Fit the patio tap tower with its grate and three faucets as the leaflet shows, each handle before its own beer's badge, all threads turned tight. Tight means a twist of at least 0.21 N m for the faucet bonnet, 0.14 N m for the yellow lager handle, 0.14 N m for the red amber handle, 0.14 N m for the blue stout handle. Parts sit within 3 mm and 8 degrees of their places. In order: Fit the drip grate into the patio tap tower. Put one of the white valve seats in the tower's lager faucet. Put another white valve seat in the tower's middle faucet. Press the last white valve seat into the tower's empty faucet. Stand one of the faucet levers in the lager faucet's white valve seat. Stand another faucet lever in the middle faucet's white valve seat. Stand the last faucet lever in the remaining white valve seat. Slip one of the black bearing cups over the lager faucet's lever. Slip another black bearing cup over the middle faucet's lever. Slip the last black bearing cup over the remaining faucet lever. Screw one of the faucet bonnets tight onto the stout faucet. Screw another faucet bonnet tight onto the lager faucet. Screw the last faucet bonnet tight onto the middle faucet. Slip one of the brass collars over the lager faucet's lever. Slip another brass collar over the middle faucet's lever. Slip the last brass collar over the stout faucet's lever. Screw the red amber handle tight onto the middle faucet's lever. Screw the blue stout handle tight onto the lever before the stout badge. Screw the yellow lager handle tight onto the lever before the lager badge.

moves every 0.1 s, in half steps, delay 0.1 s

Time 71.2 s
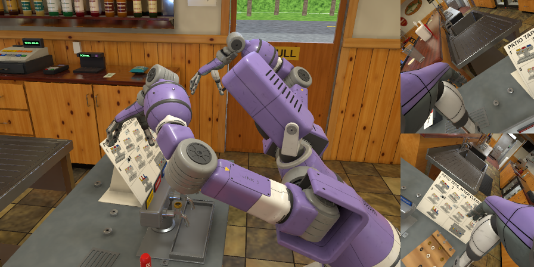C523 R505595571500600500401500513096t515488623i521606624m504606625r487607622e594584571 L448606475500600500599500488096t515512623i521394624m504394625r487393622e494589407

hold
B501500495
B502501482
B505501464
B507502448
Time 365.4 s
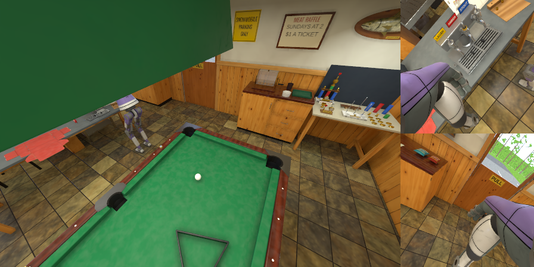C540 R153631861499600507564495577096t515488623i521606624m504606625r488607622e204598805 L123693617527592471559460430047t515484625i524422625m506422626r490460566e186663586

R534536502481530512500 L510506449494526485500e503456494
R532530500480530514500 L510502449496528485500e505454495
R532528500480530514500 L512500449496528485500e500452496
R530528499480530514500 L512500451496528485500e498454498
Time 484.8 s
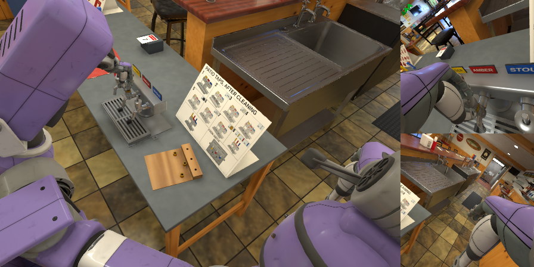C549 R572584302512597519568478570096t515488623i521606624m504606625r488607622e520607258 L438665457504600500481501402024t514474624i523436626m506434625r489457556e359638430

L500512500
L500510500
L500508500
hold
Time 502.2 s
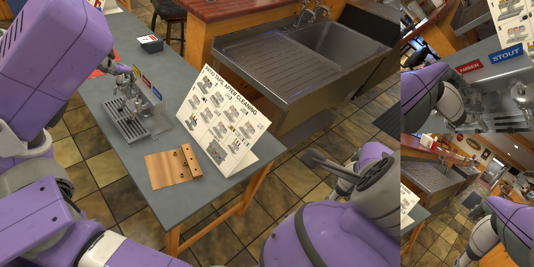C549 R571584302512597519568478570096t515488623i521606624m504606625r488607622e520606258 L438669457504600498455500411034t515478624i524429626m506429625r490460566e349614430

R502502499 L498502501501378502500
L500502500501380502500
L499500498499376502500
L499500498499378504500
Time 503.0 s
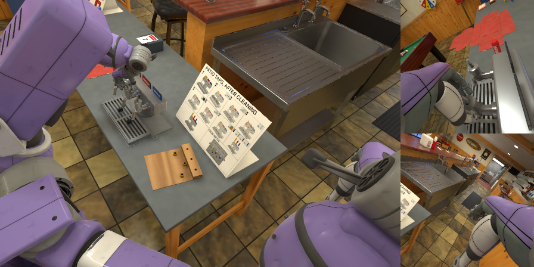C549 R572584302512597519568478570096t515488623i521606624m504606625r488607622e519606257 L437669457501600504593500463034t515478624i524429626m506429625r490460566e388610439

L499498498500480500500
L499500498500482500500t501499500
L500500500500484500500
L500500500500484500500t501498500
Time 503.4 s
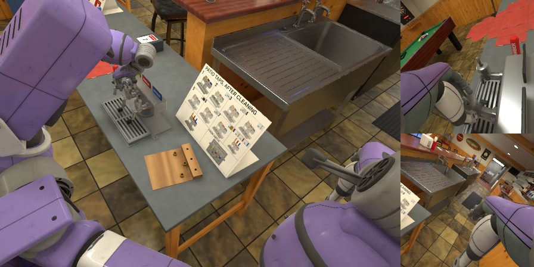C549 R572584302512597519568478570096t515488623i521606624m504606625r488607622e519606257 L437669457500600504598501482034t515478624i524429626m506429625r490460566e391609439

L506506492496488501500
L507506494496486501500
Re502500499 L499500502500484500500e544384473
L494494508t500501500e552356463
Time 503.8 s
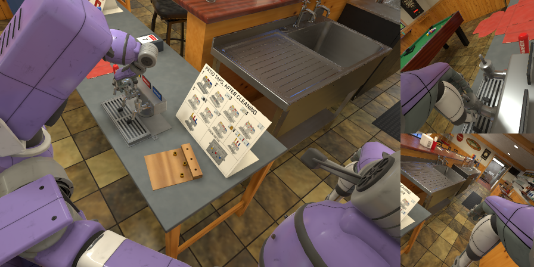C549 R572584302512597519568478570096t515488623i521606624m504606625r488607622e519606257 L438670456499600503600501492033t515477624i524429626m506429625r490460566e394609439

hold
Li500502499
hold
L498502501500500500500
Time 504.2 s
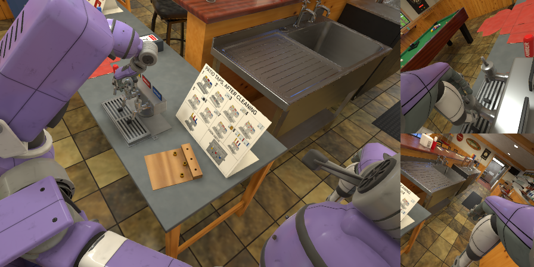C549 R572584302512597519568478570096t515488623i521606624m504606625r488607622e520606258 L438669457499600504600501497033t515477624i524429626m506429625r490460566e400590434

hold
Lt500499500
Li500504500m500505500
hold
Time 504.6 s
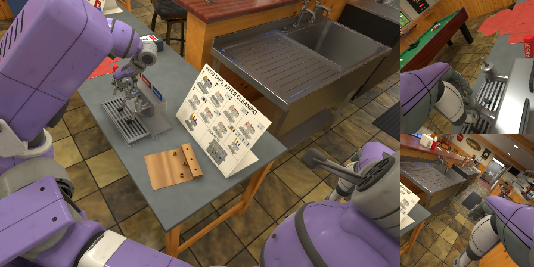C549 R572584302512597519568478570096t515488623i521606624m504606625r488607622e520606258 L437669457499600504600501497034t515478625i524430625m506429625r490460566e400590434

Li500504500m500505500e495508504
Li500504500m500505500
Li500504500m500505500e493514506
Li500504501m500501500
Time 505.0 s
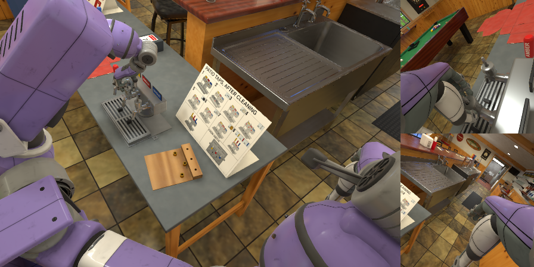C549 R572584302512597519568478570096t515488623i521606624m504606625r488607622e520606258 L437669457499600504600501497028t515478625i524434625m506435626r490460566e399591434

Lt500495499i500501500m500503499
Lt501485497i499505498m500507497r500500498
L500502500500522500500t502476493i498509496m500511495r500500497
L500502500500566500500t501481495i498508497m500509496r500500497e462506506
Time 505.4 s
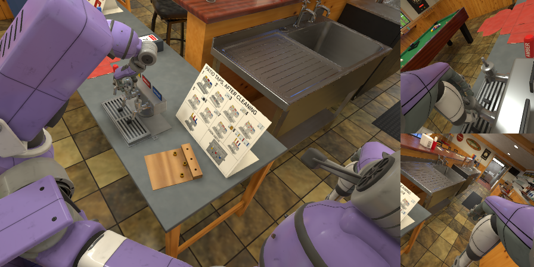C549 R572584302512597519568478570096t515488623i521606624m504606625r488607622e520606258 L437669457499600504600501497025t515476624i524436626m506436626r490460566e399593435

L499500502500602500500r500500497e433520513
L501500502500618500500t500482495i499509497m500510496r500500497e413536514
L501500502500622500500t500479494i499510497m499511496r500500497e396540508
L501500502499622498500t501476493i499511497m499512495r500500497e386554501
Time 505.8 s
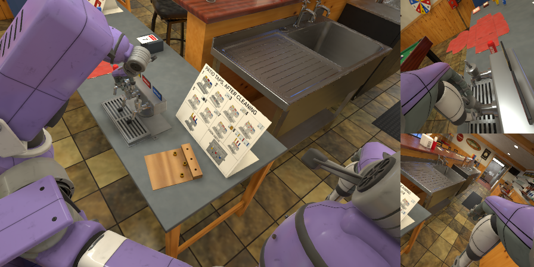C549 R572584302512597519568478570096t515488623i521606624m504606625r488607622e520606258 L437669457501600503581501441024t516475624i523436625m506437625r490460561e388596437

L502500499499622498500t501475492i498511496r500499497e379562490
L502500499500622500500i498512496r500499497
L500500500500622500500m500513494
L500500500499618498500
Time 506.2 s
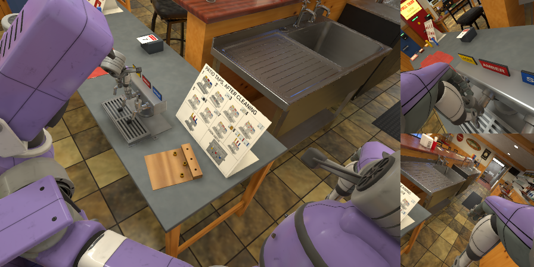C549 R571584302512597519568478570096t515488623i521606624m504606625r488607622e520606258 L438669457503600501519501402023t516474624i524436625m505437625r490459558e364607435

L502500499499612498500r500499499
L502500499499604498500
L501500498499598498500
L499500498498590499500
